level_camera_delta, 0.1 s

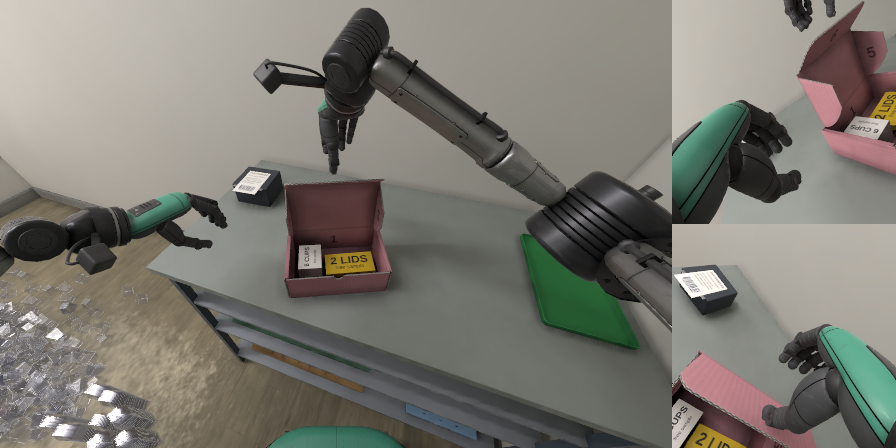R -10 245 437, -1 100 5, -14 -5 99, 54, tips 15 12 124, 21 81 125, 4 81 126, -13 82 121, -28 85 109. L -242 351 331, 36 89 28, -45 42 -79, 29, tips 14 -25 124, 21 -69 125, 4 -69 125, -12 -70 121, -28 -72 109. Base. Head 0 40. Camera 533, 0 70 71, 100 0 0

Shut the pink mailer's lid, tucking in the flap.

R497500499500500499499t500501500i500499500m500500500r500500500l500500500 L501500499499500500501t500500500i500500500m500500500r500500500l500500500 B500500500 E501500
